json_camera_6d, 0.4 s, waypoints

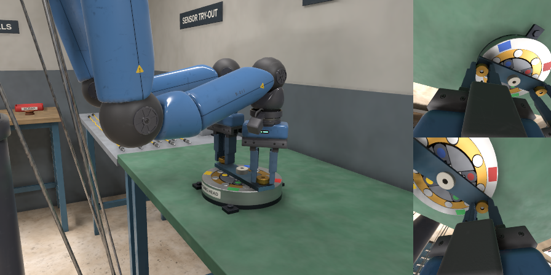R 127 87 764, -1 97 23, 98 6 -21, 29. L 49 54 916, 0 97 23, 64 18 -75, 29. Base. Camera 1188, 0 -97 -23
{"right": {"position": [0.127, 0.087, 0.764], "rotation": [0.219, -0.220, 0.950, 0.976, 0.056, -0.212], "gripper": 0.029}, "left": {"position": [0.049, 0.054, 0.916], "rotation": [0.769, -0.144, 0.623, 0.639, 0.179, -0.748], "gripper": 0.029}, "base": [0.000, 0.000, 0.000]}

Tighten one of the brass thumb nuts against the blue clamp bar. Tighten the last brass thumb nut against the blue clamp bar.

{"right": {"position": [0.127, 0.088, 0.765], "rotation": [0.734, -0.154, 0.661, 0.679, 0.167, -0.715], "gripper": 0.000}, "left": {"position": [0.049, 0.053, 0.915], "rotation": [0.996, -0.019, 0.086, 0.088, 0.229, -0.969], "gripper": 0.000}, "base": [0.000, 0.000, 0.000]}
